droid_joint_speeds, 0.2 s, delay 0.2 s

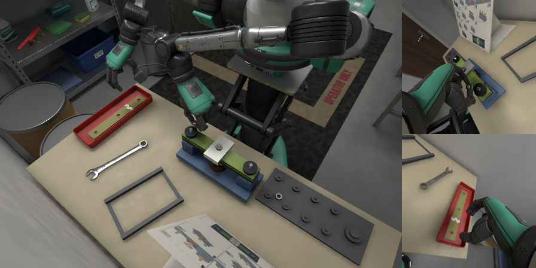R joints 116 103 -105 140 -118 71 -127, 402 -339 953, -1 1 -100, 98 -20 -1, 54, tips 15 12 125, 24 81 125, 7 81 125, -10 40 66, -22 39 60. L joints 129 0 -113 92 107 -103 155, 431 -14 981, -1 0 -100, -26 -96 0, 5, tips 18 -32 106, 18 -60 108, 7 -45 63, -10 -42 56, -22 -42 51. Torso joints 224. Base. Camera 772 282 1542, -46 -38 -80, -60 80 -3

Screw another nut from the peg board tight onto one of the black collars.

[0.00, -0.01, 0.00, 0.00, 0.00, 0.01, 0.01, 0.44, 0.000, 0.000, 0.000, 0.000, 0.000, 0.000, 0.000, 0.000, 0.000, 0.000, 0.000, 0.000, 0.000, 0.000, 0.000, -0.01, 0.00, -0.01, -0.01, 0.00, -0.01, 0.00, 1.00, 0.000, 0.000, 0.000, 0.000, 0.000, 0.000, 0.000, 0.000, 0.000, 0.000, 0.000, 0.000, 0.000, 0.000, 0.000, 0.000, 0.000, 0.000, 0.00]
